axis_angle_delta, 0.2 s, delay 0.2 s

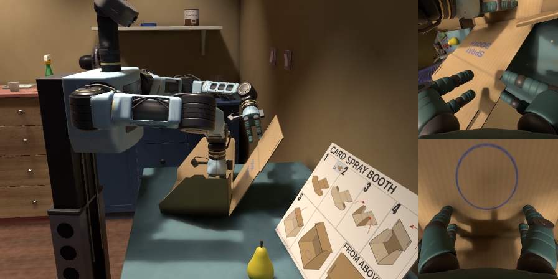R 378 48 14, 1 0 -100, 2 100 0, 112, tips 19 -67 131, 19 66 131, -19 66 131, -19 -67 130. L 511 170 178, 14 -74 -66, 17 67 -72, 41, tips 19 28 112, 19 -29 113, -19 -29 113, -19 28 112. Base. Camera 446 -1116 552, -8 96 -28, 100 8 -1

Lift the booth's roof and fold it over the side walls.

right position: 0.0 -0.1 -1.3; rotation: -0.99 0.00 0.17 0.5; gripper: 10.2; thumb: -0.1 0.9 0.4; index: 0.0 -0.6 0.2; middle: 0.0 -0.3 0.2; ring: 0.0 0.9 0.4
left position: -8.6 -0.1 2.4; rotation: -0.08 -0.99 -0.12 9.3; thumb: 0.0 0.1 0.0; index: 0.0 -0.1 0.1; middle: 0.0 0.0 0.1; ring: 0.0 -0.2 -0.1
base: 0.0 0.0 0.0
